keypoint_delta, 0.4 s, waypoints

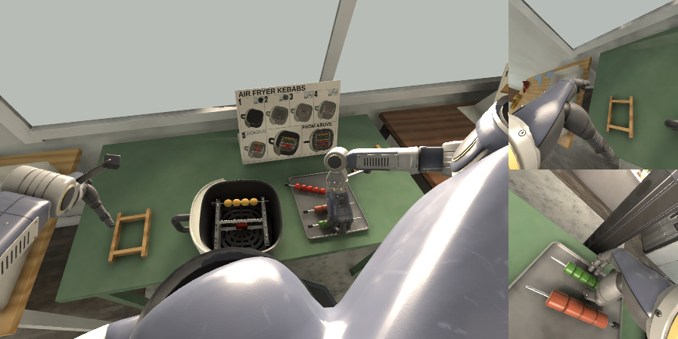R 288 749 338, 0 100 0, 17 0 -99, 36, tips 14 22 124, 24 72 125, 6 72 125, -10 41 66, -21 39 59. L -385 500 272, 0 100 0, 68 0 -73, 96, tips 17 31 114, 23 -122 116, 4 -123 122, -14 -122 116, -34 -117 93. Base. Camera 1573, 0 80 60, 100 0 0

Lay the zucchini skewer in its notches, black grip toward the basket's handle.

R500500500502500489498500511t501505500i500494500m500494500r500500499l500500499 L500500500t500501500i500498498m500501500r500500500l500500500 B500500500
